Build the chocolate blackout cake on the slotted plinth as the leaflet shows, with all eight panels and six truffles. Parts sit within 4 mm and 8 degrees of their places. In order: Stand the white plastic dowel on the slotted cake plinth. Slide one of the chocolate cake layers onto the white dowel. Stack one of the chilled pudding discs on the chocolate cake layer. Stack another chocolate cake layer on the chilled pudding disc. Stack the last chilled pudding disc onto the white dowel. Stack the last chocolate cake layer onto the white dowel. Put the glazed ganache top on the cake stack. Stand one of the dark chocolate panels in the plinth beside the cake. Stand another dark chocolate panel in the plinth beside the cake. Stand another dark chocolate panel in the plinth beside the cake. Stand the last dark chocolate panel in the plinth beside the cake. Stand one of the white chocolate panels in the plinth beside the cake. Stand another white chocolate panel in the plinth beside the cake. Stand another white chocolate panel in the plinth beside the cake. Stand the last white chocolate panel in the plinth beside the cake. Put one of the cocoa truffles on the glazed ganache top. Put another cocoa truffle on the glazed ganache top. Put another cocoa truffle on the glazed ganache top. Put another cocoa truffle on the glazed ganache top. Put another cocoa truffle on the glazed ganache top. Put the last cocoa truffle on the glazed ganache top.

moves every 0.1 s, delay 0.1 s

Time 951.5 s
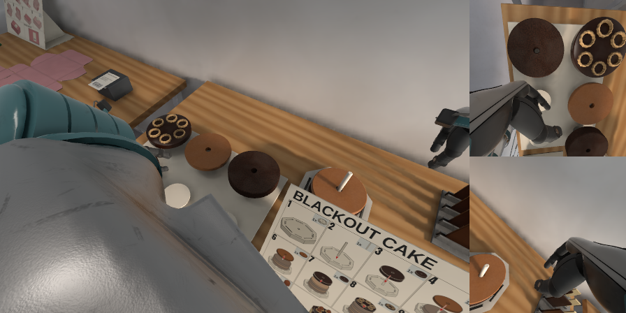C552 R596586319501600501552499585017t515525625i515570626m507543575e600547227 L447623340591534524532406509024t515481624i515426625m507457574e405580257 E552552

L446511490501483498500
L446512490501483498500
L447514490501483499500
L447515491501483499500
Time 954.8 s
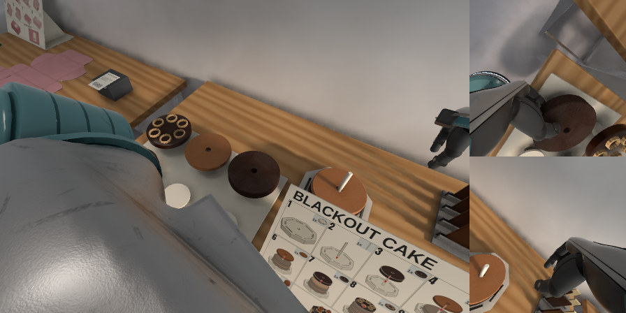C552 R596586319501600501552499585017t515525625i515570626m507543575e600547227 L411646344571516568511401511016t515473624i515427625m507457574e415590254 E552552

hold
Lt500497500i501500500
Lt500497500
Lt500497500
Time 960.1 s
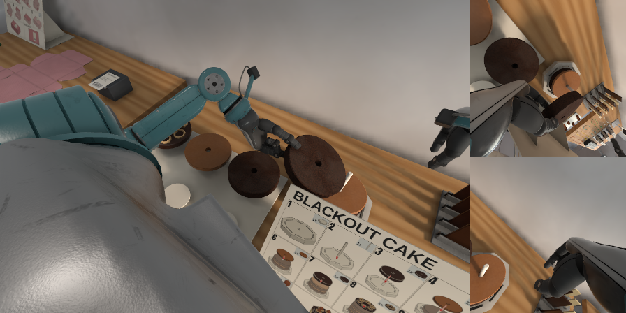C552 R596586319501600501552499585017t515525625i515570626m507543575e600547227 L538599335583500445500400500008t516465624i515428625m507455563e442593325 E552552

L550500518499513499500
L544502514500512499500
L533508508500508499500
L523514503500505499500
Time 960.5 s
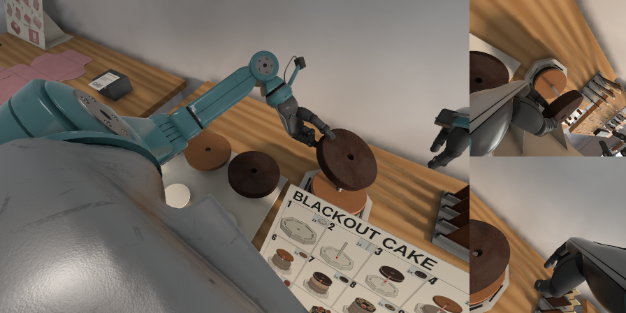C552 R596586319501600501552499585017t515525625i515570626m507543575e600547227 L557600342571499430499400501008t516465624i515428625m507455563e466590333 E552552

L513519498
L508519497
L503513497
hold
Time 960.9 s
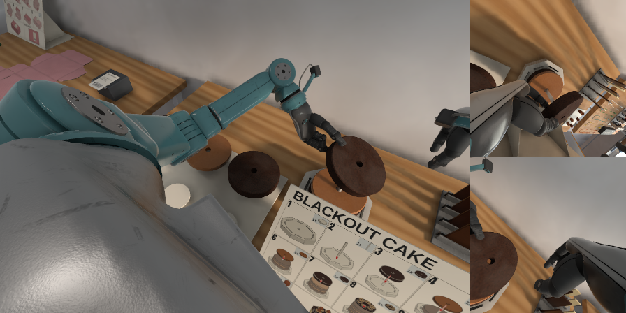C552 R596586319501600501552499585017t515525625i515570626m507543575e600547227 L562608341569499428499400501008t516465624i515428625m507455563e470591332 E552552

hold
hold
L500503500499500499500
L500507499498500499500
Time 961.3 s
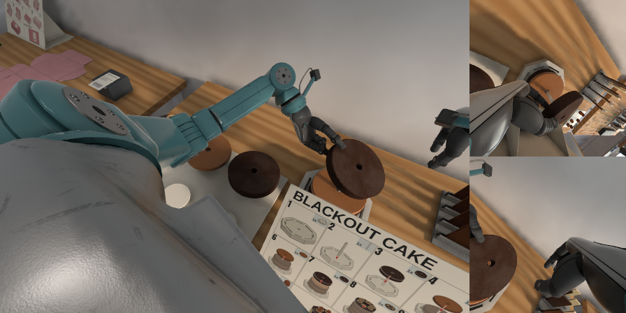C552 R596586319501600501552499585017t515525625i515570626m507543575e600547227 L562608341569499428499400501008t516465624i515428625m507455563e470591332 E552552

L500509498497500498500
L499508499
L499508500498499498500
L499509501496499497500
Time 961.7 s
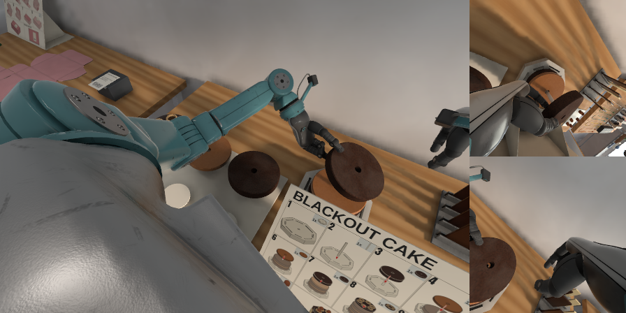C552 R596586319501600501552499585017t515525625i515570626m507543575e600547227 L562612341569495428497400504008t516465624i515428625m507455563e470592330 E552552

L498510501494500494500
L498511501493500493500
L498512501493500493500
L498513501493500493500
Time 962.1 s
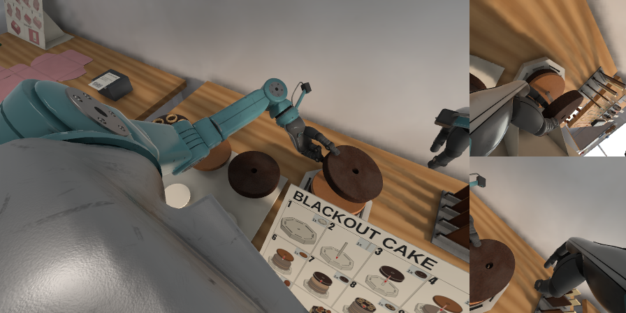C552 R596586319501600501552499585017t515525625i515570626m507543575e600547227 L561616341569484429489401512008t516465624i515428625m507455563e472594328 E552552

L498513501494500494500
L499513501495500496500
L498513500497500497500
L497514500
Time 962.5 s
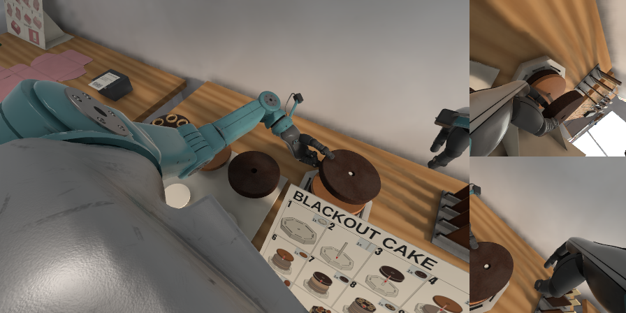C552 R596586319501600501552499585017t515525625i515570626m507543575e600547227 L561621342567473431482404520008t516465624i515428625m507455563e475594327 E552552

L497514500502500501500
L498511500504500504500
L499507499506500506500
L500504499508500508500
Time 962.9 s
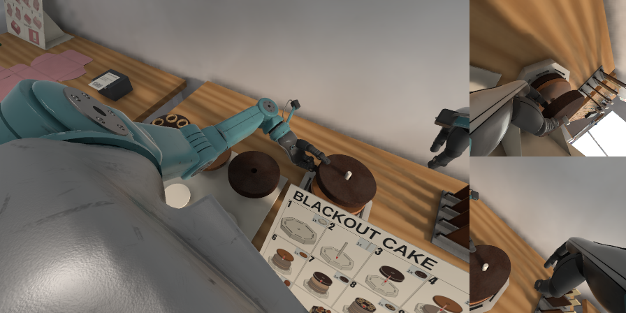C552 R596586319501600501552499585017t515525625i515570626m507543575e600547227 L560627342568478430485403516008t516465624i516428625m507455563e475595327 E552552

L500501499509500509500t501492498i501509499
L501501499509500509500
L501501499509500509500
L501501499509500509500
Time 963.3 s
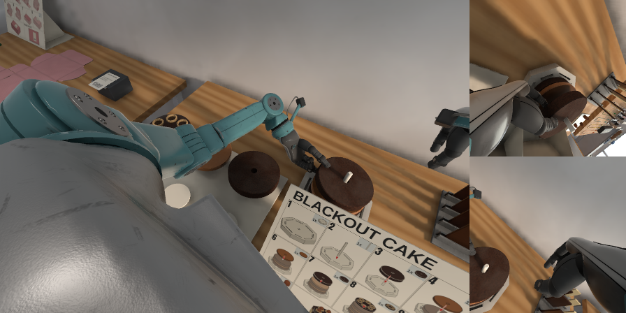C552 R596586319501600501552499585017t515525625i515570626m507543575e600547227 L560628341569498428499400502006t516464624i516428626m507455563e472594328 E552552

L502501499509500509500
L502501498509500508500
L501500499508500507500
L501500499507500506500
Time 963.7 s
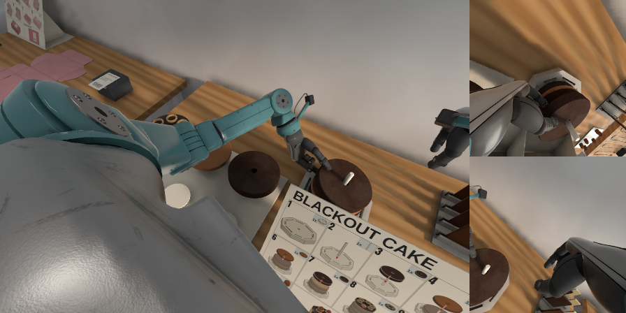C552 R596586319501600501552499585017t515525625i515570626m507543575e600547227 L561629341569514429510401490006t516463624i516429626m507455563e470593329 E552552

L501500499504500504500
hold
hold
hold
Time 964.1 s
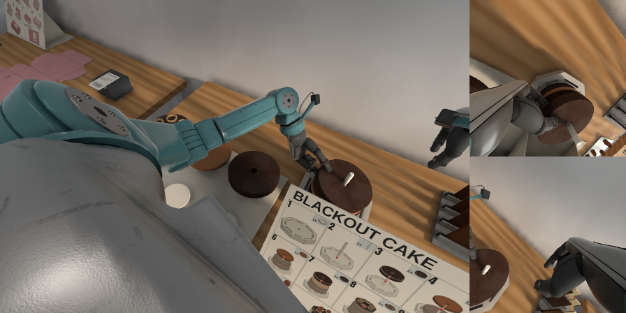C552 R596586319501600501552499585017t515525625i515570626m507543575e600547227 L561630340568520430514402486006t516463624i516429626m507455563e471593329 E552552

L499499499
L498500498
L498500498
L498500498
hold
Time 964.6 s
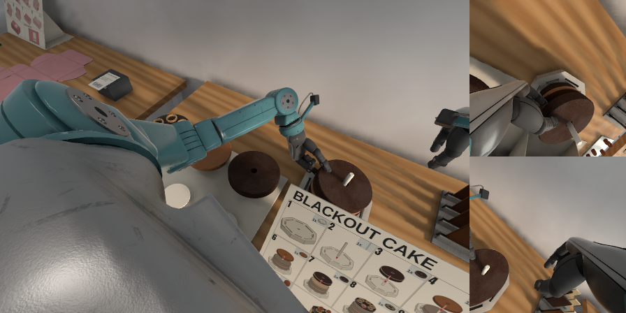C552 R596586319501600501552499585017t515525625i515570626m507543575e600547227 L560630340568520430514402486005t516463624i516429626m507455563e470593329 E552552

L499500499
hold
hold
L501499499503500503500t500496499i500507499
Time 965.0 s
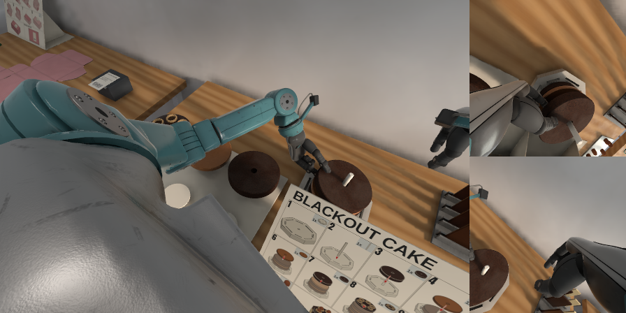C552 R596586319501600501552499585017t515525625i515570626m507543575e600547227 L560630339568520430514402486005t516463624i516429626m507455563e469594329 E552552

L502498498507500506500t500499500i500502500
L503497497510500509500t500501500i500499500
L504497496510500510500t500502500
L504497496509500509500t500502500i500499500
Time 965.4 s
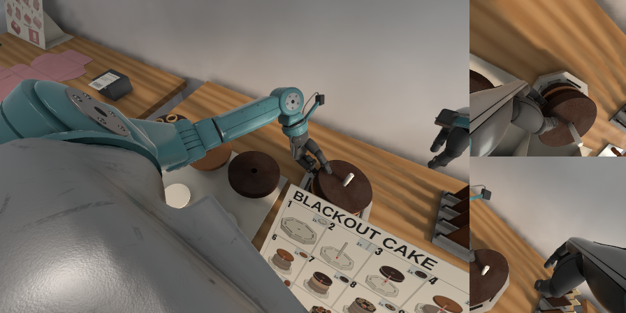C552 R596586319501600501552499585017t515525625i515570626m507543575e600547227 L561629338565536433525407474008t516464624i515426626m507455563e471592331 E552552

L503498497507501507500t500503500i500499500
L502499498504500504500t500508500i500496499m500500502
L501500500t500517500i501492499m500501506
L498500503i500492499
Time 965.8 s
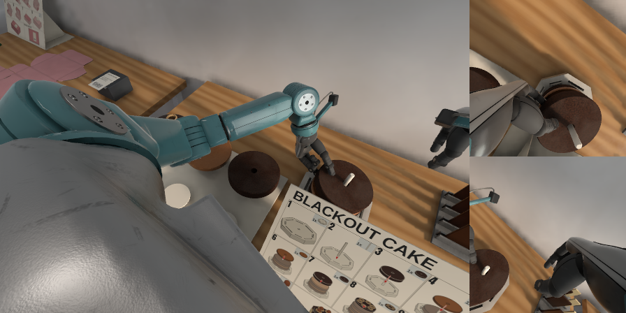C552 R596586319501600501552499585017t515525625i515570626m507543575e600547227 L562629338562545436532411468015t516469624i515422626m507455564e473591331 E552552

L494499506i500494499m500500506
L492499508t499505500m499500506
L492500508
L493501507i500501500
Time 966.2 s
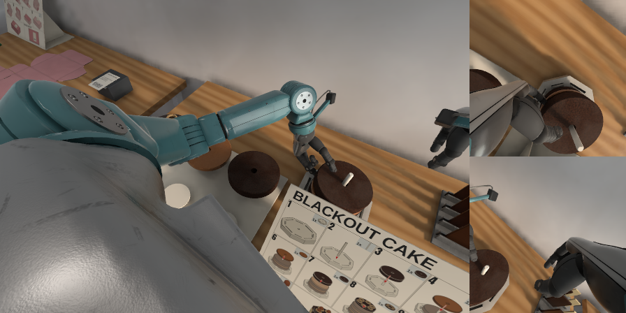C552 R596586319501600501552499585017t515525625i515570626m507543575e600547227 L559629341562545436531411468032t515483624i515414625m506456573e471590332 E552552

L493500507
L493500507i499504501m500500501
L493500507i499505501
Li500506500
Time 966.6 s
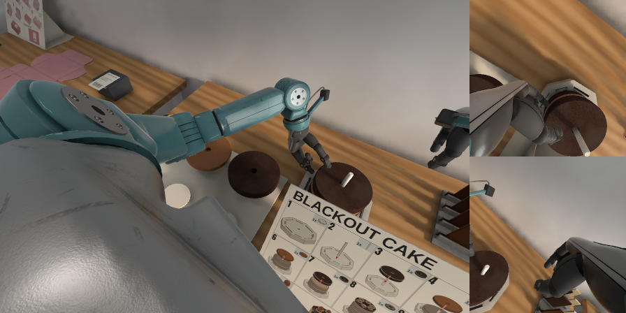C552 R596586319501600501552499585017t515525625i515570626m507543575e600547227 L556629344562545436531411468031t515483624i515417625m506456574e469590333 E552552

Li500506500
hold
hold
R494508503 Li500501500
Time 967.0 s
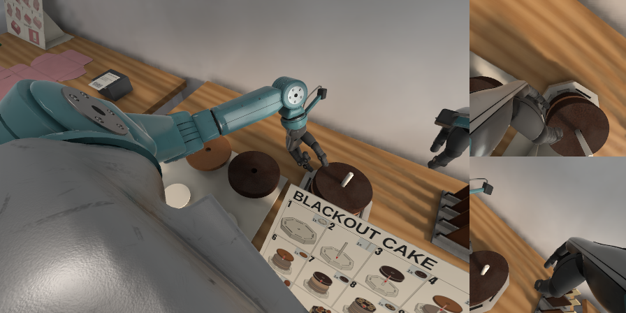C552 R596586319501600501552499585017t515525625i515570626m507543575e600547227 L556629344562545436531411468029t515483624i515422625m506456574e468590333 E552552

R486516506
R479525509
R475531511
R472535513
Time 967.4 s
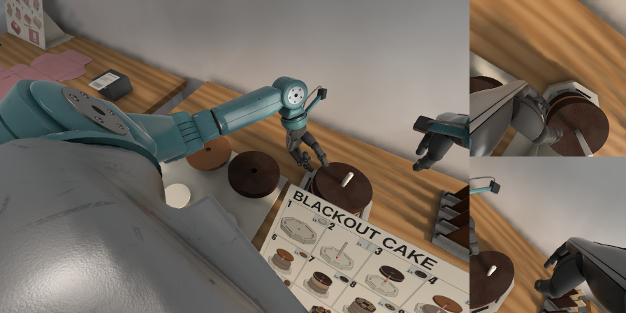C552 R589594322501600501552499585017t515525625i515570626m507543575e596552231 L556629344562545436531411468028t515483624i515423625m506456574e469590333 E552552

R472535513
R474534511500500501500
R478532509
R485529506e487511508
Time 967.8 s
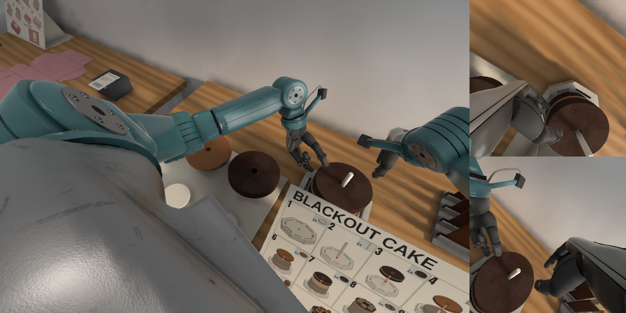C552 R578609327500600500552500585017t515525625i515570626m507543575e588560236 L556629344562545436531411468028t515483624i515423625m506456574e469590333 E552552

R491527503500500500500
R496524501
R498521499 L500501500
R499512500
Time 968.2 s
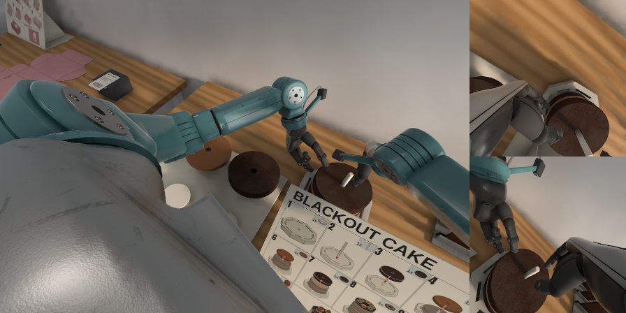C552 R574620328500600500552500585017t515525625i515570626m507543575e585565237 L556629344562545436531411468028t515483624i515423625m506456574e469590333 E552552

R499504500
hold
hold
R499500499
R497500498
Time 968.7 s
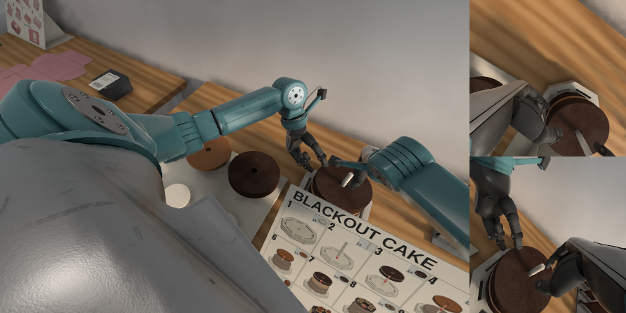C552 R574622328500600500552500585017t515525625i515570626m507543575e584565237 L556630344562545436531411468028t515483624i515423625m506456574e469590333 E552552

R496500498
R496500498
R497500498
R497499498
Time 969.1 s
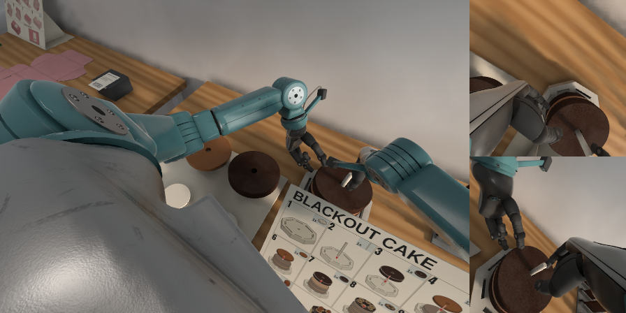C552 R573622327500600500552500585017t515525625i515570626m507543575e585566237 L556630344562545436531411468028t515483624i515423625m506456574e469590333 E552552

R496499499
R496500499500501500500
R497500499i500499499
hold
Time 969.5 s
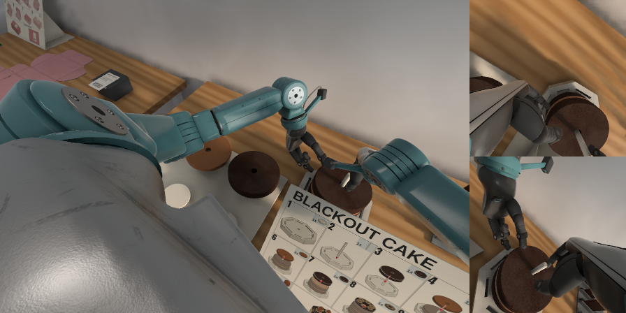C552 R571622326500600500553500585017t515525625i515571626m507543575e584566237 L556630344562545436531411468028t515483624i515423625m506456574e469590333 E552552

R501500501
R504500502i500498500
hold
hold
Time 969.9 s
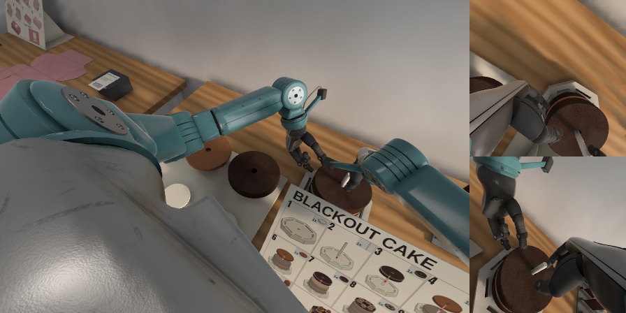C552 R572622327500600500553500585017t515525625i515569625m507543575e584566237 L556630344562545436531411468028t515483624i515423625m506456574e469590333 E552552

hold
R501489500 L494491506t500498500i500503500
R502477500500499500500 L487481513t500492500i500508500
R503465501500495500500e511480500 L482475517t500498500i500502500
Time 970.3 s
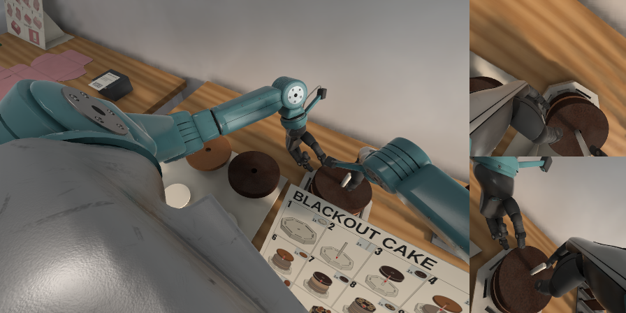C552 R572619327500600500553500585016t515525625i515569625m507543575e585564237 L554627346562545436532411468027t515482624i515424625m506456574e467588335 E552552

R502459501500491499500 L478475516t501489498i501511498m500500498
R502454500500486500500 L472482512499495500500t500498500i500503500m501500500
R500452500499481500500 L465492507499489499500t500497500i500504500
R500450500499478500500 L456501502498484498500t500499501i500501501m500500501
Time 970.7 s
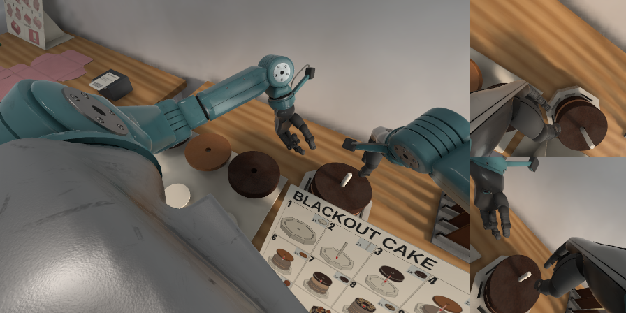C552 R573601327500600500539500592016t515525625i515569625m507543575e591554235 L544618352566545439533411470015t515475624i516432625m506457573e455586336 E552552

R499451500500478500500 L448505499498481497500i500503500
R500453500500479500500 L445507498498479497500t501494499i501506499
R500456500500481500500e504476500 L445507497498479497500t501484496i502516496m500500497
R500465500500485501500e502479501 L445508497498479497500t500498500i500502500m500500501
